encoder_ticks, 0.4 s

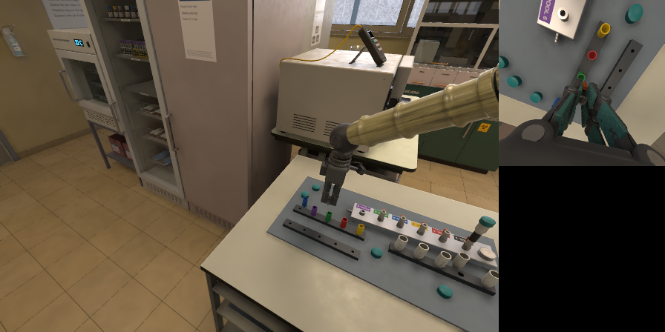R joints 130 25 31 100 -53 -53 -31, 771 -186 132, 1 0 -100, -96 29 -1, 11. Torso joints 654. Base. Camera 138 11 672, 82 11 -56, 13 -99 0
3528,2338,2402,3183,1448,1450,1693,11,654,0,0,2048

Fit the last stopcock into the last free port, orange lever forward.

3487,2439,2459,3151,1364,1374,1217,0,655,0,0,2048
